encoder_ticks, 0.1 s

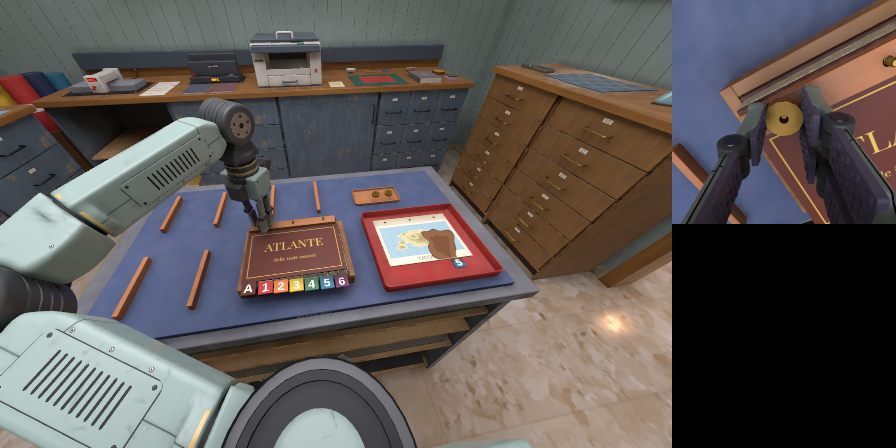R joints -70 103 76 107 73 100 -12, 671 112 951, 0 0 -100, -47 -88 0, 24. Torso joints 618. Base. Camera 236 -13 1350, 70 -11 -71, -16 -99 0
1257,3225,2910,3262,2876,3181,1912,24,618,0,0,2048

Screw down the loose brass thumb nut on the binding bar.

1258,3225,2910,3261,2878,3180,2276,15,618,0,0,2048
